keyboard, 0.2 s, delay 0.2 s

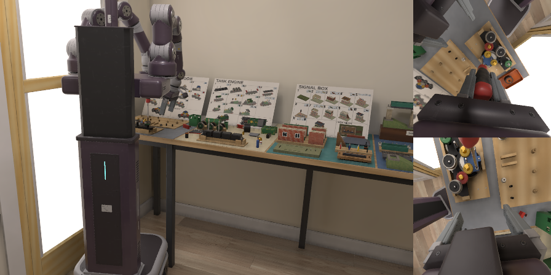R -211 395 2014, -28 95 12, 37 0 93, 94. L -320 309 2066, -1 100 -1, -95 -1 -31, 30. Base. Camera 507, 1 26 97, 100 -3 0

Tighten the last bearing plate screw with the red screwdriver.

L> d1 e25 l1 x9
